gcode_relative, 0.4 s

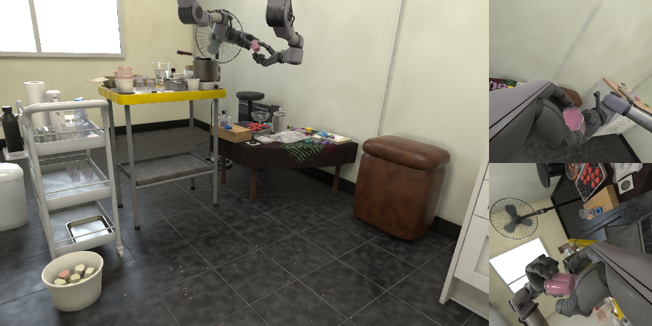R 440 1 987, -9 85 51, 43 50 -76, 58, tips 15 11 125, 24 83 126, 5 83 125, -11 40 66, -27 38 60. L 454 29 1011, -51 -77 -39, -85 52 9, 37, tips 15 -20 124, 23 -73 125, 5 -72 125, -12 -43 55, -28 -40 51. Base. Camera -1211 -702 1009, 85 39 -34, 43 -90 4

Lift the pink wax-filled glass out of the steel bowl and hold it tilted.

T1 G91 G1 X0.0 Y0.0 Z0.0 A0.0 B0.0 C0.0 S57.8
T2 G91 G1 X-2.9 Y-4.3 Z-5.2 A0.0 B0.0 C0.0 S22.1
